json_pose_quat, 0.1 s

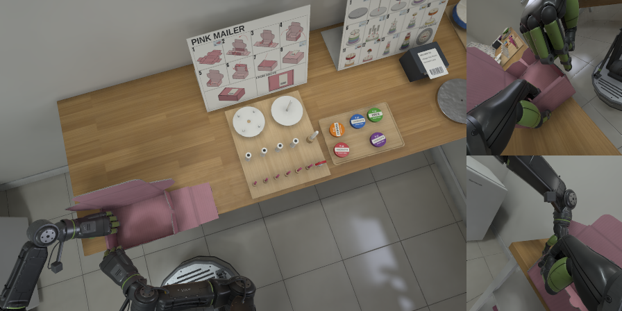R 406 76 76, 35 22 -91, 78 47 41, 0, tips 21 44 80, 18 47 124, 6 44 75, -10 40 66, -22 39 60. L 505 86 28, 0 0 -100, 18 98 0, 6, tips 16 -39 124, 21 -60 126, 4 -59 125, -13 -57 122, -28 -58 109. Base. Camera 381 -335 1050, 21 -8 -97, -35 -94 0
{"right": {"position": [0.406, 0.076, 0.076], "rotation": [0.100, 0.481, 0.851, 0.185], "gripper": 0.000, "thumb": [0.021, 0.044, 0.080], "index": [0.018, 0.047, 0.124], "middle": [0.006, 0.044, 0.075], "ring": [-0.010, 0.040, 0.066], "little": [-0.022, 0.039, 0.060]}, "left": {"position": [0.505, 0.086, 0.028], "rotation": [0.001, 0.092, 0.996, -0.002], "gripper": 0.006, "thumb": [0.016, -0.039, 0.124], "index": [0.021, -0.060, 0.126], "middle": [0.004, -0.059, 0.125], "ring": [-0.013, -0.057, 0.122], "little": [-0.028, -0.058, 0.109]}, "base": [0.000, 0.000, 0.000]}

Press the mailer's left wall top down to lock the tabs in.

{"right": {"position": [0.417, 0.076, 0.076], "rotation": [0.100, 0.481, 0.851, 0.186], "thumb": [0.022, 0.044, 0.081], "index": [0.018, 0.048, 0.125]}, "left": {"position": [0.506, 0.087, 0.027], "rotation": [0.001, 0.092, 0.996, -0.001], "gripper": 0.000, "thumb": [0.015, -0.044, 0.122], "index": [0.021, -0.056, 0.124], "middle": [0.004, -0.058, 0.125], "ring": [-0.012, -0.055, 0.121]}}
